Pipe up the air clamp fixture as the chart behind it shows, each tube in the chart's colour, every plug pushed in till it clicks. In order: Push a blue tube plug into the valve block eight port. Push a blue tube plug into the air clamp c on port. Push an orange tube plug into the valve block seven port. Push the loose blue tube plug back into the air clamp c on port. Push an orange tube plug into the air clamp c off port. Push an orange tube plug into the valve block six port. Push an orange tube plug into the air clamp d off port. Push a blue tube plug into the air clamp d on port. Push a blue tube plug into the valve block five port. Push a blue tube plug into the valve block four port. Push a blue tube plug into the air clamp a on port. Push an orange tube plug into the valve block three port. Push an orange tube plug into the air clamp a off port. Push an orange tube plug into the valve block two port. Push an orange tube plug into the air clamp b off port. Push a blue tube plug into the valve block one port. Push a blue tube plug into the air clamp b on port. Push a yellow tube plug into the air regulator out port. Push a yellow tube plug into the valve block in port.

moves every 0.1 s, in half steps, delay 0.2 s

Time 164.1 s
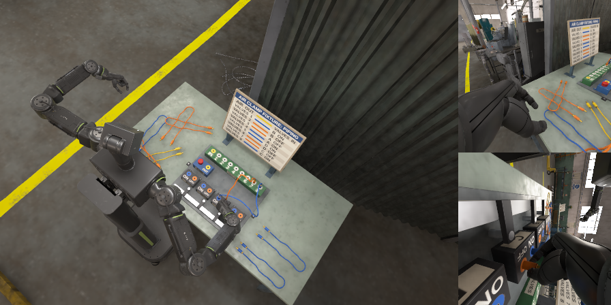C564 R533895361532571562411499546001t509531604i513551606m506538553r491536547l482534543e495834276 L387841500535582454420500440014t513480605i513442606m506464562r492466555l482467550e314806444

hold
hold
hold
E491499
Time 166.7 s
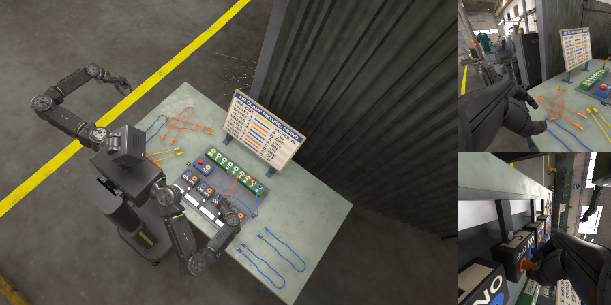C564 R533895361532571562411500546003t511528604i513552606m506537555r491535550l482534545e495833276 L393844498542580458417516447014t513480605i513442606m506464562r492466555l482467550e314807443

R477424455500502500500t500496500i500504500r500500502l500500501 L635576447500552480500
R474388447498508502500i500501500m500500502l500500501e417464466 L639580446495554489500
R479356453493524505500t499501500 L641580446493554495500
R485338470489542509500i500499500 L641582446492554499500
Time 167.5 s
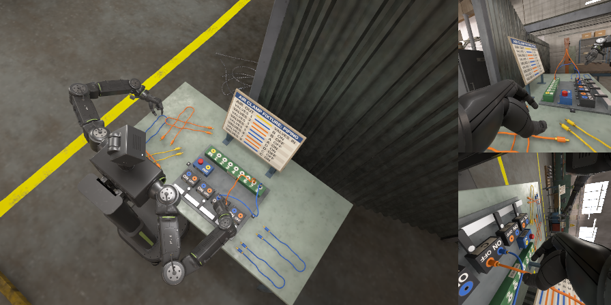C564 R529860351543577547425500567014t512521604i513558605m506536563r491534555l482533550e476821268 L435869481525571435406533499014t513480605i513442606m506464562r492466555l482467550e341820473

R534350538484572536500 L578628469501548540500
R541360543485570543500 L557618476505540541500
R549368550488568547500 L536594484508532535500e627526499
R552376552490566551500 L523570491509524527500e597514493
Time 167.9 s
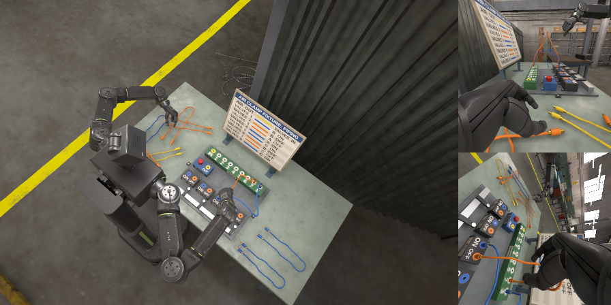C564 R534834354542589518459501591014t512521604i513558605m506536563r491534555l482533550e479802269 L451890475492571430405516528014t513480605i513442606m506464562r492466555l482467550e370835480

R554380555495564556500 L511540495508514517500e561504497
R554386553501562559500
R555398549505560561500e583450568
R551412542509556563500e571462565
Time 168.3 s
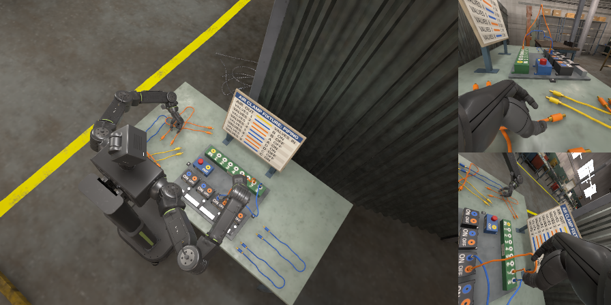C564 R543814362517599500495501600014t512521604i513558605m506536563r491534555l482533550e495787277 L454901473472570435408501540014t513480605i513442606m506464562r492466555l482467550e388839480

R546440534514548568500e562480556 L496500500
R541466527520540569500
R532492518523530565500
R523510511521520559500
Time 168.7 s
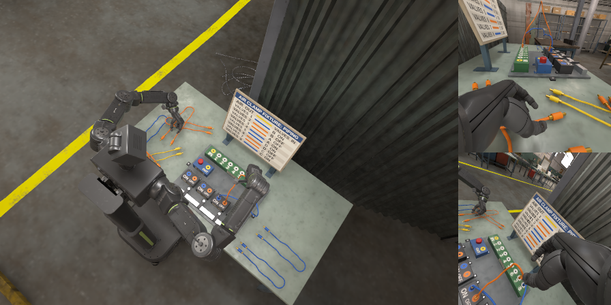C564 R550801369481598504525501597014t512521604i513558605m506536563r491534555l482533550e508780288 L454901473472571435409500541014t513480605i513442606m506464562r492466555l482467550e389839480

R513516506517514546500
R508514503514508536500
R502508502508506521500
hold
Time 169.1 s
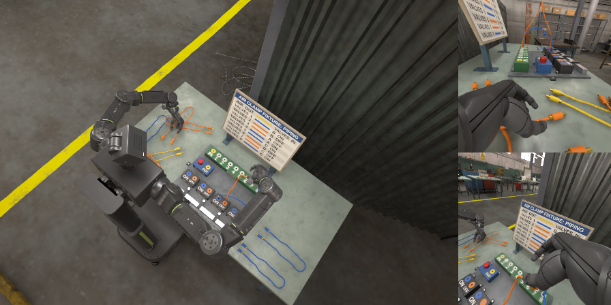C564 R553802371452586519537500593014t512521604i513558605m506536563r491534555l482533550e515785291 L455901473472571436409500540014t513480605i513442606m506464562r492466555l482467550e389839480

hold
hold
hold
hold
L496500500
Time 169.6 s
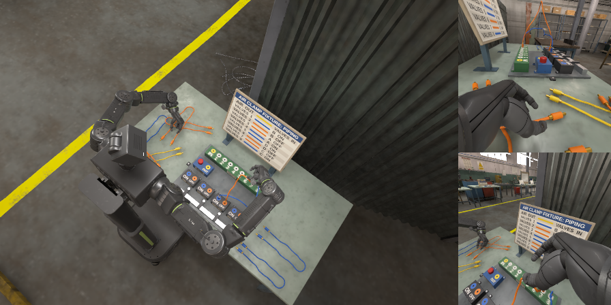C564 R554803372447582522538500592014t512521604i513558605m506536563r491534555l482533550e516787292 L454901473472571435409500540014t513480605i513442606m506464562r492466555l482467550e389839480

R494498499 L494500501
hold
L496500502
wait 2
L495502487
L493506477500502500500
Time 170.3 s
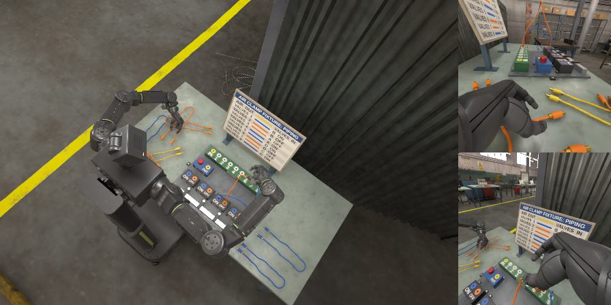C564 R553803372447582522538500592014t512521604i513558605m506536563r491534555l482533550e516787292 L454901474472571435409500540014t513480605i513442606m506464562r492466555l482467550e389839480

R494498497 L491512461
L490518448500502500500
L488526444500502500500
R496498500 L488534448
